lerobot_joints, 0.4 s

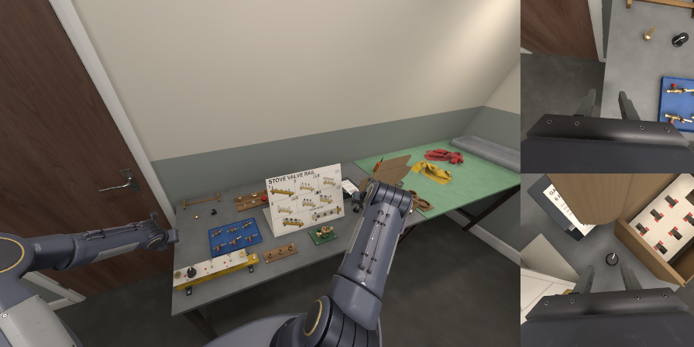R joints 50 54 -12 52 8 33 -22, 464 -748 75, 32 -29 -90, -65 -76 2, 48. L joints 13 46 16 102 -82 28 65, 565 201 95, 42 0 -91, 0 -100 0, 42. Torso joints 573. Base. Head -20 39. Camera 54 -31 799, 73 -27 -63, -34 -94 0
{"right_j1.pos": 49.6, "right_j2.pos": 53.6, "right_j3.pos": -11.9, "right_j4.pos": 52.1, "right_j5.pos": 7.9, "right_j6.pos": 33.2, "right_j7.pos": -21.6, "right_grip.pos": 44, "left_j1.pos": 13.2, "left_j2.pos": 46.5, "left_j3.pos": 16.3, "left_j4.pos": 101.7, "left_j5.pos": -82.3, "left_j6.pos": 28.1, "left_j7.pos": 65.1, "left_grip.pos": 38, "t1.pos": 573.3, "forward.pos": 0.0, "left.pos": 0.0, "turn_left.pos": 0.0, "pan.pos": -19.9, "tilt.pos": 38.6}

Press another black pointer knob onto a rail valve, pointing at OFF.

{"right_j1.pos": 51.6, "right_j2.pos": 60.5, "right_j3.pos": -12.1, "right_j4.pos": 41.9, "right_j5.pos": 8.9, "right_j6.pos": 36.0, "right_j7.pos": -19.0, "right_grip.pos": 44, "left_j1.pos": 13.3, "left_j2.pos": 46.5, "left_j3.pos": 16.2, "left_j4.pos": 101.7, "left_j5.pos": -82.3, "left_j6.pos": 28.1, "left_j7.pos": 65.1, "left_grip.pos": 38, "t1.pos": 573.4, "forward.pos": 0.0, "left.pos": 0.0, "turn_left.pos": 0.0, "pan.pos": -19.9, "tilt.pos": 38.6}
